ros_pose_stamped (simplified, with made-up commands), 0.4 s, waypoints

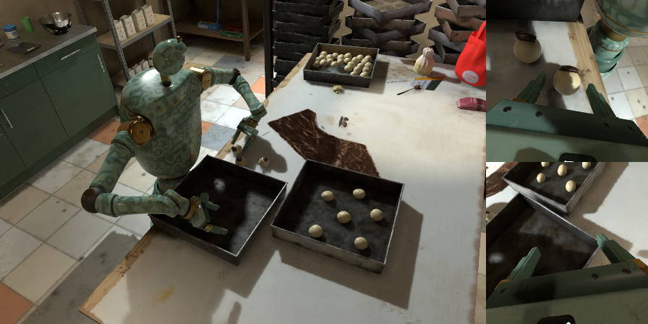R 529 -354 192, 51 51 -69, 71 -71 0, 110. L 285 232 29, -26 -66 -70, -93 37 0, 79. Base. Camera 1061 -1047 1211, -39 65 -66, 89 46 -6
right_pose: {position: {x: 0.5292, y: -0.3540, z: 0.1921}, orientation: {x: -0.850, y: -0.351, z: -0.363, w: 0.151}}
right_gripper: {position: 0.1100}
left_pose: {position: {x: 0.2853, y: 0.2318, z: 0.0294}, orientation: {x: 0.518, y: -0.764, z: 0.216, w: 0.320}}
left_gripper: {position: 0.0788}
base: {forward: 0.0000, left: 0.0000, turn_left: 0.000}

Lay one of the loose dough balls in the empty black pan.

right_pose: {position: {x: 0.5290, y: -0.3540, z: 0.1918}, orientation: {x: -0.850, y: -0.351, z: -0.364, w: 0.151}}
left_pose: {position: {x: 0.2840, y: 0.2294, z: 0.0237}, orientation: {x: 0.519, y: -0.763, z: 0.216, w: 0.319}}
base: {forward: 0.0001, left: -0.0002, turn_left: 0.000}
